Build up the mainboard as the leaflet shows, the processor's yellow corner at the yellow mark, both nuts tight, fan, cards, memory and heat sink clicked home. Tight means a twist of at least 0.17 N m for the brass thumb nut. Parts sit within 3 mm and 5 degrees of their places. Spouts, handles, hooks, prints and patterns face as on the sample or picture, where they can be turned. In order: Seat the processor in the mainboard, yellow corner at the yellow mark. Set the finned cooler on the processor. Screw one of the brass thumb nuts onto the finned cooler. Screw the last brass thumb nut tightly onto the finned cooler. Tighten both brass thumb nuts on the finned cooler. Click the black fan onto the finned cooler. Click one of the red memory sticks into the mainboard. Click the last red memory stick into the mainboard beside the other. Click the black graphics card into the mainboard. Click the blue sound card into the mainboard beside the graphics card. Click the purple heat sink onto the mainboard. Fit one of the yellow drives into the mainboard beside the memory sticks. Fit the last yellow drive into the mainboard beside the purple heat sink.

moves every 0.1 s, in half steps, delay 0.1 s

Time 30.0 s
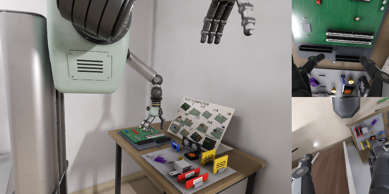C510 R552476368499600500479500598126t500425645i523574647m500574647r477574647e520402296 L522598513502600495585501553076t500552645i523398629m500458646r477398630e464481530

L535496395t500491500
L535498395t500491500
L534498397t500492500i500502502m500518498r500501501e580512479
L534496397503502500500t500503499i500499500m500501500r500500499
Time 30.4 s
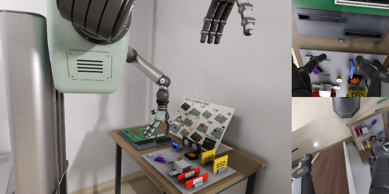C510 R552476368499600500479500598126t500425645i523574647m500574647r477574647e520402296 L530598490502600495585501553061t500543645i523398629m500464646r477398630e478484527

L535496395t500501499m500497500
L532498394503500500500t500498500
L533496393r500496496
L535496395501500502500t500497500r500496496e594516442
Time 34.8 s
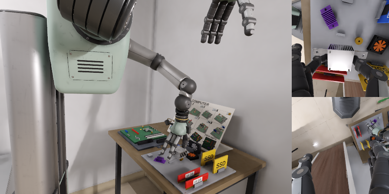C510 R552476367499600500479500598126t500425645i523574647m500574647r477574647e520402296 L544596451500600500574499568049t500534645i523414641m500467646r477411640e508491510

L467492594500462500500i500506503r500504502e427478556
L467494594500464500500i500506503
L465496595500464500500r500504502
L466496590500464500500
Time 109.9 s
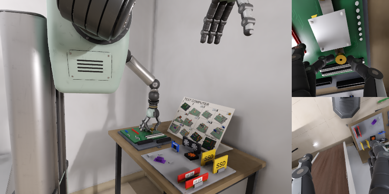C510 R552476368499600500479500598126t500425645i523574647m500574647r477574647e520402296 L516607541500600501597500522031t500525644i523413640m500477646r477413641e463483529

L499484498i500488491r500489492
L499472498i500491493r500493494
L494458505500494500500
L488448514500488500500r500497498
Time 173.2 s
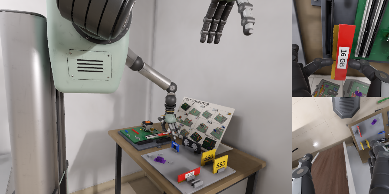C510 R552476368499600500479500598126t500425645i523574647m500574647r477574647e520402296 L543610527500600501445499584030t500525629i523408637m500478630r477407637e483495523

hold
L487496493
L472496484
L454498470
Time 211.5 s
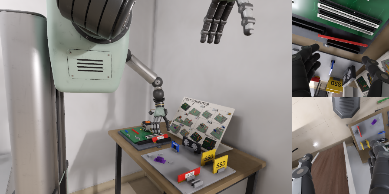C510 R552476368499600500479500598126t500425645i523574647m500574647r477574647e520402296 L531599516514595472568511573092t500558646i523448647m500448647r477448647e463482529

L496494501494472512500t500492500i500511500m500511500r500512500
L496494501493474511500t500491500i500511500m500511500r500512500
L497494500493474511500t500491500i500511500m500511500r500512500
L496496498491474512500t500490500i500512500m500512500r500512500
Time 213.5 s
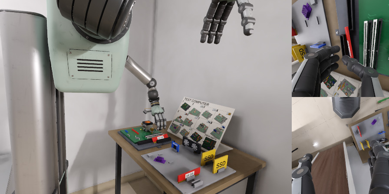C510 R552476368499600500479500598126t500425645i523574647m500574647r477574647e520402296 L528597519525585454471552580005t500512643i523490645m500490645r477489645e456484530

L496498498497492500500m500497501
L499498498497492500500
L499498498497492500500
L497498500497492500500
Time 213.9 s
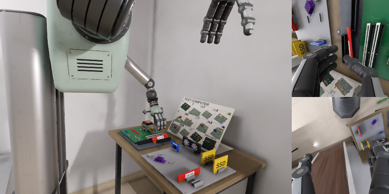C510 R552476368499600500479500598126t500425645i523574647m500574647r477574647e520402296 L528597519528584453465555576012t500516645i523486647m500486646r477486647e455484530

L497498500497494500500
L496498498497494500500
L499498498497492500500
L497500500496492501500
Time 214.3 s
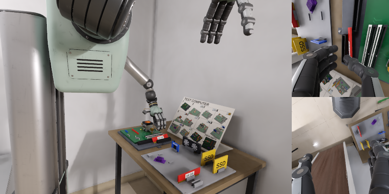C510 R552476368499600500479500598126t500425645i523574647m500574647r477574647e520402296 L528597519531582453462556573013t500516645i523486647m500486646r477486647e454483530

L496500498496494501500
L496500498497494500500
L497498500497492500500
L497500500497492500500
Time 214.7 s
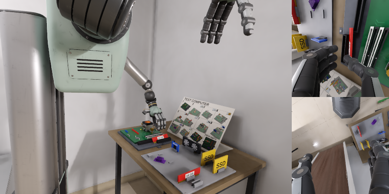C510 R552476368499600500479500598126t500425645i523574647m500574647r477574647e520402296 L528597519533581452458558569013t500516645i523486647m500486646r477486647e453483530

L497500500497492500500
L496500498497492500500
L497500500497494500500
L497502500497494500500
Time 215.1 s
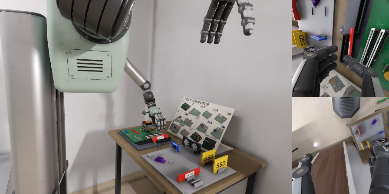C510 R552476368499600500479500598126t500425645i523574647m500574647r477574647e520402296 L527598519536580452454560565013t500516645i523486647m500486646r477486647e452484530

L497504500497492500500
L493510501
L494516502500496500500
L495520504
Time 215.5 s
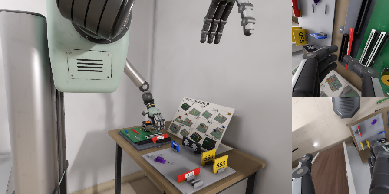C510 R552476368499600500479500598126t500425645i523574647m500574647r477574647e520402296 L527600520538579452451561562013t500516645i523486647m500486646r477486647e452485529

L494522505
L494522505
L497518502e516508498
L496510501
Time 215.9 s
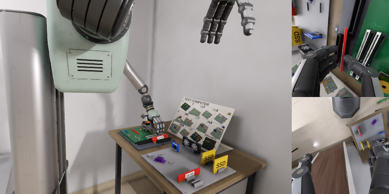C510 R552476368499600500479500598126t500425645i523574647m500574647r477574647e520402296 L526605522538579452450561562013t500516645i523486647m500486646r477486647e455487529

hold
hold
L499498498
hold
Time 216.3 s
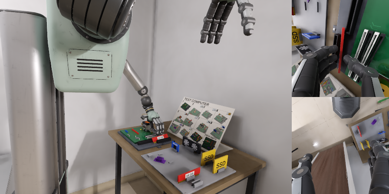C510 R552476368499600500479500598126t500425645i523574647m500574647r477574647e520402296 L526606522538579453450561562013t500516645i523486647m500486646r477486647e455487529

L499498498499500498500
L500498497496500498500
L501502494496500498500
L501506492
L504508492
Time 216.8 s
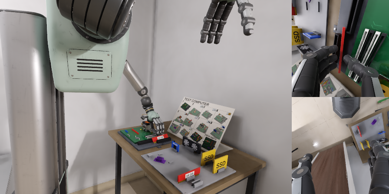C510 R552476368499600500479500598126t500425645i523574647m500574647r477574647e520402296 L526607521539578451451563560013t500516645i523486647m500486646r477486647e456488529

L505508494
L502508493
L502506493
L502504493
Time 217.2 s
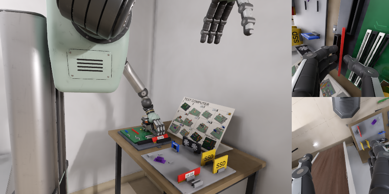C510 R552476368499600500479500598126t500425645i523574647m500574647r477574647e520402296 L527609520539578451451563560013t500516645i523486647m500486646r477486647e457490528

L501504494i500501500r500501500
L499502496t500496500i500505500m500504500r500505500
Lt500495500i500506500m500505500
Li500506500r500506500
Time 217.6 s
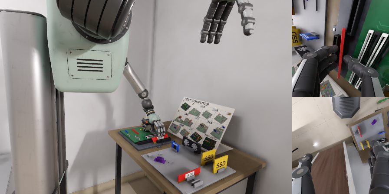C510 R552476368499600500479500598126t500425645i523574647m500574647r477574647e520402296 L528610520539578451451563560010t500515645i523488647m500487647r477488647e458491528

Lt500495500i500506500m500505500r500506500
Lt500501500i500506500m500505500r500501500
Li500501499m500505500
Lt500495498i500503498m500501499r500504498
Lt500489496i500505497m500502498r500506497
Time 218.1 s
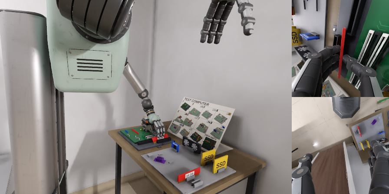C510 R552476367499600500479500598126t500425645i523574647m500574647r477574647e520402296 L528610520539578451451563560004t500514645i523492647m500492647r477491647e458491528

Lt500485494i500507497m500504497r500508497
Li500508497m500506497r500508497
Lt500486494
L497490500t500481490i500512495m500509496r500512495
L494478502t500480490m500510496
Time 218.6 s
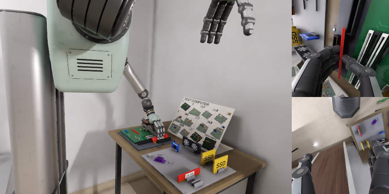C510 R552476368499600500479500598126t500425645i523574647m500574647r477574647e520402296 L527609520539578451451563560001t500511645i523492647m500492646r477492647e457490528

L494466505
L494462505503500500500r500512495
L494466505505502504500
L495478504508504507500
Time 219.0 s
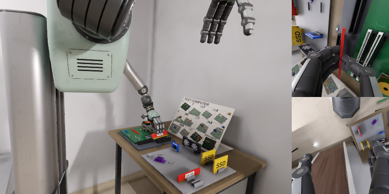C510 R552476368499600500479500598126t500425645i523574647m500574647r477574647e520402296 L526603521538579452450561562001t500511645i523492647m500492646r477492647e453485529

L497486502510504510500
L498490501514504512500
L498492501515504513500
L496492501515504513500
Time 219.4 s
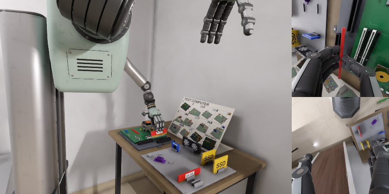C510 R552476368499600500479500598126t500425645i523574647m500574647r477574647e520402296 L526601522530586459448551568001t500511645i523492647m500492646r477493647e454483530

L496492501517504512500
L497494500516504511500
L499494498516504511500
L498496497517504512500
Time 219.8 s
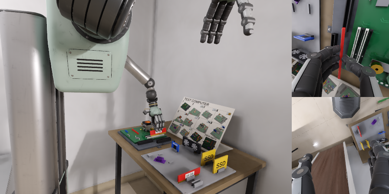C510 R552476368499600500479500598126t500425645i523574647m500574647r477574647e520402296 L525600523521593469446537575001t500511645i523492647m500492646r477493647e455482530

L497496500517504512500
L497498500517504512500
L496498501517504512500
L496498501517504512500
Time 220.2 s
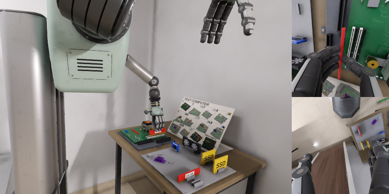C510 R552476368499600500479500598126t500425645i523574647m500574647r477574647e520402296 L524600524511598481446522581001t500511645i523492647m500492646r477493647e458483530

L497500500515504509500
L497500500513502507500
L496500501511502507500
L496502501509502505500
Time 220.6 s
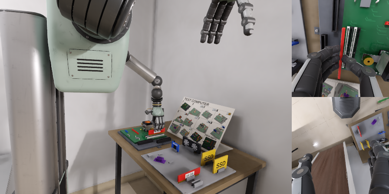C510 R552476368499600500479500598126t500425645i523574647m500574647r477574647e520402296 L524601525505599490446511584001t500511645i523492647m500492646r477493647e461484529

L494506502508500504500
L494508505505500504500
L494506505
hold
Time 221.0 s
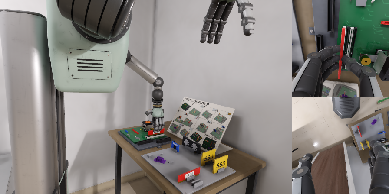C510 R552476368499600500479500598126t500425645i523574647m500574647r477574647e520402296 L523602526502600494447506584001t500511645i523492647m500492646r477493647e463484529

hold
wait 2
L500500497499502498500
hold
L498500497499500498500
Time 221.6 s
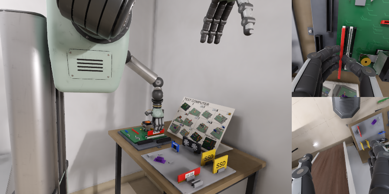C510 R552476368499600500479500598126t500425645i523574647m500574647r477574647e520402296 L523603526503600493447507585001t500511645i523492647m500492646r477493647e463485529

L498502497499500498500
L498504497
L499506498
L499506498
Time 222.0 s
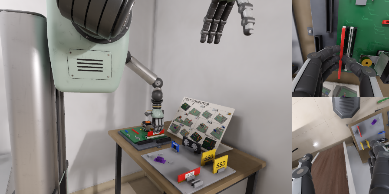C510 R552476368499600500479500598126t500425645i523574647m500574647r477574647e520402296 L523604526503600493447508585001t500511645i523492647m500492646r477493647e463485529

L499508498
L499498498
hold
hold
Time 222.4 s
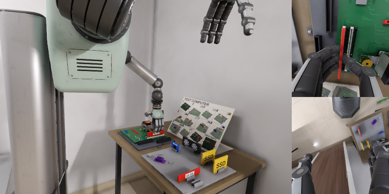C510 R552476368499600500479500598126t500425645i523574647m500574647r477574647e520402296 L523604526503600493447508585001t500511645i523492647m500492646r477492647e463485529

hold
hold
hold
hold
L499498496
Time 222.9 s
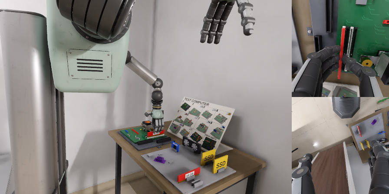C510 R552476368499600500479500598126t500425645i523574647m500574647r477574647e520402296 L523604526503600493447508585001t500511645i523492647m500492646r477492647e463485529

L499500496
hold
hold
L497504500t500470481i500518491m500515493r500519491
L496508498t500461470i500525486m500522488r500525486
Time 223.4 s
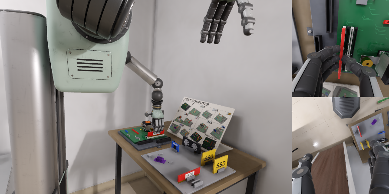C510 R552476368499600500479500598126t500425645i523574647m500574647r477574647e520402296 L523604526503600493447508585001t500511645i523492647m500492646r477492647e463485529

L496510498
L494512499r500526486
L493514501m500523488
L493514501i500526486r500526485
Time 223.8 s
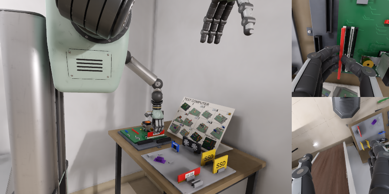C510 R552476367499600500479500598126t500425645i523574647m500574647r477574647e520402296 L523605526504600493447508585000t500509643i523492647m500492646r477493647e463486529

L493514501
hold
hold
L494504499
L496500501
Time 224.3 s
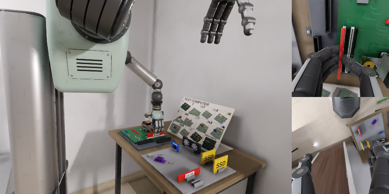C510 R552476367499600500479500598126t500425645i523574647m500574647r477574647e520402296 L523606526504600493447508585000t500509644i523492647m500492646r477493646e463486529

L497496500
L497492500
hold
L497492500502500499500
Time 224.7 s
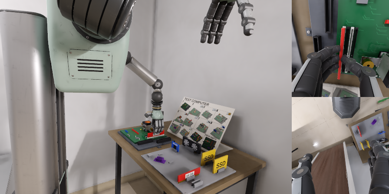C510 R552476368499600500479500598126t500425645i523574647m500574647r477574647e520402296 L523606526503600492447508585000t500509644i523492647m500492646r477493646e463486529

hold
hold
L497496500
L496500501
L494502502
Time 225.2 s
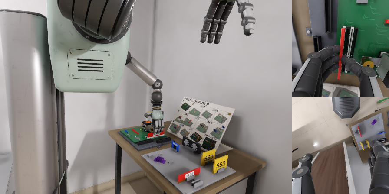C510 R552475367499600500479500598126t500425645i523574647m500574647r477574647e520402296 L523606526504600493448508585000t500509644i523492647m500492646r477493646e463486529

L494506502
L494504502
L496502501
L496500501
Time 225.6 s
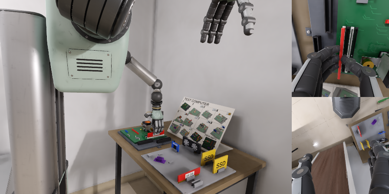C510 R552476367499600500479500598126t500425645i523574647m500574647r477574647e520402296 L523606526504600493448508585000t500509644i523492647m500492646r477493646e463486529

L497498500
L497496500
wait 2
Lt500479489i500514494m500512495r500514494
Lt500499500i500501500m500501500r500501500
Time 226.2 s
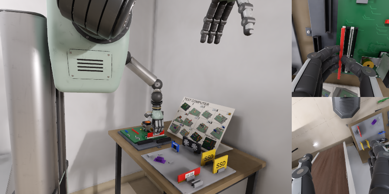C510 R552476368499600500479500598126t500425645i523574647m500574647r477574647e520402296 L523606526504600493448508585000t500510644i523492647m500492646r477493647e463486529

Lt500501500i500499500m500499500r500499500
hold
Lt500500499i500499499m500499499r500500499
Lt500500499r500499499
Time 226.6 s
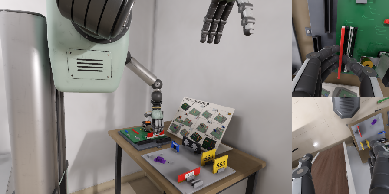C510 R552476368499600500479500598126t500425645i523574647m500574647r477574647e520402296 L523606526504600493447508585005t500512644i523490647m500490646r477490647e463486529

Lt500504499i500495499m500495499r500495499
Lt500507500i500492500m500493500r500492500
Li500494500m500494501r500494500
Lt500503501i500497500m500497501r500497500
L500494497
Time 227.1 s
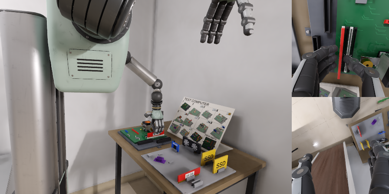C510 R552476368499600500479500598126t500425645i523574647m500574647r477574647e520402296 L522606526504600493447508585016t500518644i523484647m500484646r477484646e463486529

L500488497
L499480498
L498468497
L498466497
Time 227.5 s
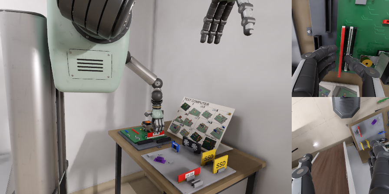C510 R552476368499600500479500598126t500425645i523574647m500574647r477574647e520402296 L523603526504600493447508585017t500518645i523484647m500484647r477484646e461484529

L499474498
L498486497
L499492498
hold
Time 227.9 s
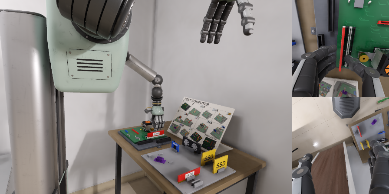C510 R552476368499600500479500598126t500425645i523574647m500574647r477574647e520402296 L522598526504600493447508585017t500518645i523484647m500484647r477484646e460483530

hold
hold
Lt500503501i500496502m500498501r500496502
Lt500516505i500482504m500484504r500478505
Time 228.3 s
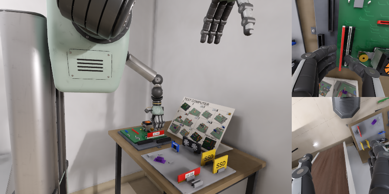C510 R552476368499600500479500598126t500425645i523574647m500574647r477574647e520402296 L523598526504600493447508585017t500518645i523483647m500483647r477483647e460483530

Lt500534506i500442499m500463505r500452503
Lt500548501i500432490m500450500r500429488
Lt500544496i500442484m500457495r500440483
Lt500531494i500468485m500474494r500459480
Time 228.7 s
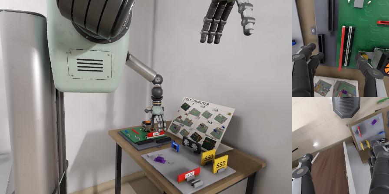C510 R552476368499600500479500598126t500425645i523574647m500574647r477574647e520402296 L523598526504600493447508585104t500559650i523419643m500437650r477418643e460483530

Li500483490
Li500490493r500491492
Li500492494r500496496
L498492497i500496496r500496496
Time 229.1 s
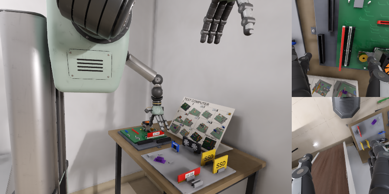C510 R552476368499600500479500598126t500425645i523574647m500574647r477574647e520402296 L523598526504600493447508585126t500574645i523401632m500426647r477402633e460483530

L498480497r500498498
L503472485500506500500i500497497
L511472461500516500500
L518478438501524502500r500498498
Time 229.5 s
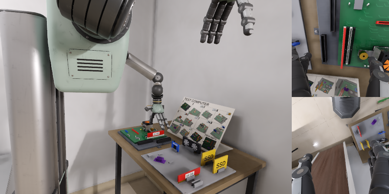C510 R552476368499600500479500598126t500425645i523574647m500574647r477574647e520402296 L524594523503600493452508588126t500576645i523401632m500426646r477403634e459482530

L520488424501530502500
L522494417500534500500
L525498418500534500500i500496496r500496497
L523502419500534500500e555510490
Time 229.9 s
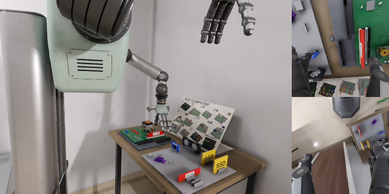C510 R552476367499600500479500598126t500425645i523574647m500574647r477574647e520402296 L529592506501600493475507596126t500576645i523400632m500426646r477404635e467484529

L522502414500536500500
L523502416500536500500r500496496
L522504414500536500500r500496496
L522504417500534500500
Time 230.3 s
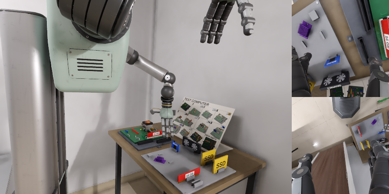C510 R552476368499600500479500598126t500425645i523574647m500574647r477574647e520401296 L534594488499600493502507600126t500576645i523400632m500426646r477401633e479487526

L522504417498534501500
L522504414500536500500
L522504414502536499500e575514462
L522504417503534500500
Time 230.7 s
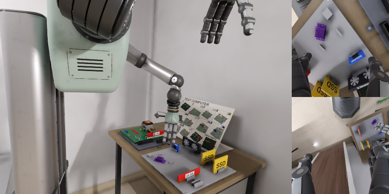C510 R552476368499600500479500598126t500425645i523574647m500574647r477574647e520402296 L540595470497600494529507596126t500576645i523400632m500426646r477401633e494491519

L523502419503534498500
L522504417503534498500
L520504418503534498500
L522504417503534498500
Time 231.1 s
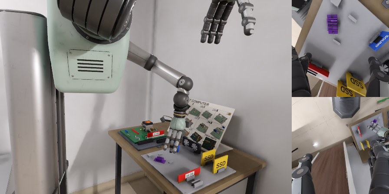C510 R552476367499600500479500598126t500425645i523574647m500574647r477574647e520402296 L545596452497600497552504585126t500576645i523400632m500426646r477401633e509494508

L523506416503536498500
L522508417503534498500
L522510417500534497500e556506429
L520512421500534497500
